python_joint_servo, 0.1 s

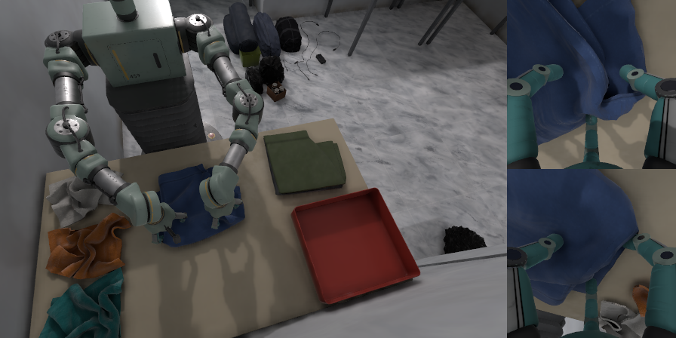R joints 94 0 -107 42 -104 103 -82, 620 -34 45, -9 0 -100, 0 -100 0, 81, tips 0 -48 146, 42 24 147, -42 24 146. L joints 87 18 -88 56 -128 114 91, 621 152 45, -9 -1 -100, -2 100 -1, 81, tips 0 48 147, 42 -24 147, -42 -24 147. Torso joints 258. Base. Camera 886 153 897, -41 16 -90, 27 96 5
right.servo_j([1.633, 0.007, -1.860, 0.737, -1.822, 1.796, -1.433])
right.gripper.move(0.081)
right.move_thumb(0.000, -0.048, 0.146)
right.move_index(0.042, 0.024, 0.147)
right.move_middle(-0.042, 0.024, 0.146)
left.servo_j([1.522, 0.309, -1.528, 0.969, -2.228, 1.991, 1.590])
left.gripper.move(0.081)
left.move_thumb(0.000, 0.048, 0.147)
left.move_index(0.042, -0.024, 0.147)
left.move_middle(-0.042, -0.024, 0.147)
torso.move(0.258)
base.move(0.000, 0.000, 0.000)

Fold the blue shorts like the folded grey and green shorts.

right.servo_j([1.637, 0.023, -1.859, 0.759, -1.823, 1.794, -1.427])
right.gripper.move(0.082)
right.move_thumb(0.000, -0.049, 0.146)
right.move_index(0.043, 0.025, 0.147)
left.servo_j([1.525, 0.319, -1.530, 0.976, -2.229, 1.992, 1.587])
left.move_thumb(0.000, 0.049, 0.146)
left.move_index(0.042, -0.025, 0.147)
left.move_middle(-0.042, -0.025, 0.147)
